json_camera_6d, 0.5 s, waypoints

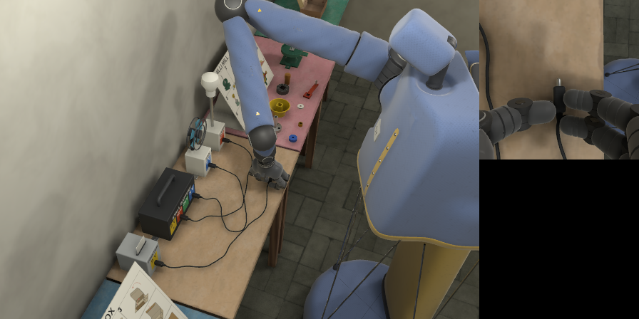R 113 83 1955, 12 43 90, 93 27 -25, 5, tips 0 -15 159, 15 14 161, -15 12 159. Base. Camera 1501, 0 -69 -73
{"arm": {"position": [0.113, 0.083, 1.955], "rotation": [0.353, -0.862, 0.364, 0.928, 0.275, -0.251], "gripper": 0.005, "thumb": [0.000, -0.015, 0.159], "index": [0.015, 0.014, 0.161], "middle": [-0.015, 0.012, 0.159]}, "base": [0.000, 0.000, 0.000]}

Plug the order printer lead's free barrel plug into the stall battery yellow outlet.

{"arm": {"position": [0.068, 0.078, 1.872], "rotation": [0.077, -0.952, 0.296, 0.997, 0.068, -0.042], "gripper": 0.000, "thumb": [0.000, -0.005, 0.153], "index": [0.015, 0.003, 0.156], "middle": [-0.015, 0.004, 0.156]}, "base": [0.000, 0.000, 0.000]}
